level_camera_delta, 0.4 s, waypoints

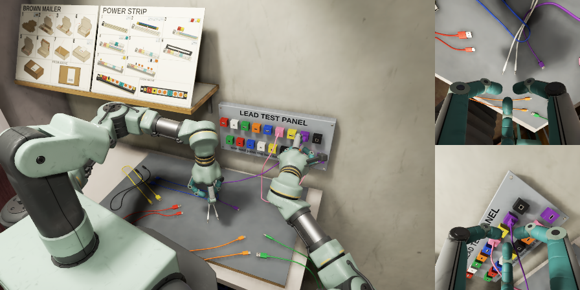R 233 541 778, 38 1 93, 5 100 -3, 22, tips 0 -18 133, 17 10 133, -16 9 133. L -66 681 704, 0 100 0, 70 0 71, 20, tips 0 19 133, 16 -9 132, -16 -9 133. Base. Camera 799, -3 56 83, 100 6 0

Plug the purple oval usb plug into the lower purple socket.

R465504405500495506499t500499500i500500500m500501500 L536535486500575499499t500500500i500500500m500500500 B500500500
